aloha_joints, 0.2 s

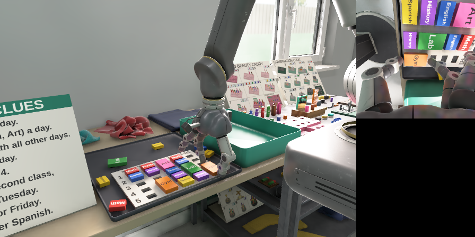R joints -41 20 -24 138 8 25 2, 411 107 42, 6 -3 -100, 100 -6 6, 64, tips 0 -45 176, 30 118 162, 0 42 178, -30 118 163. Torso joints 722. Base. Camera -83 562 387, 79 -54 -29, -57 -82 -3
[-0.721, 0.350, -0.418, 2.404, 0.145, 0.443, 0.040, 0.42, 0.000, -0.045, 0.176, 0.030, 0.118, 0.162, 0.000, 0.042, 0.178, -0.030, 0.118, 0.163, 0.722, 0.000, 0.000, 0.000]

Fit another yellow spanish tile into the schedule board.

[-0.724, 0.347, -0.421, 2.403, 0.141, 0.447, 0.041, 0.42, 0.000, -0.046, 0.176, 0.030, 0.124, 0.158, 0.000, 0.043, 0.178, -0.030, 0.123, 0.158, 0.722, 0.000, 0.000, 0.000]
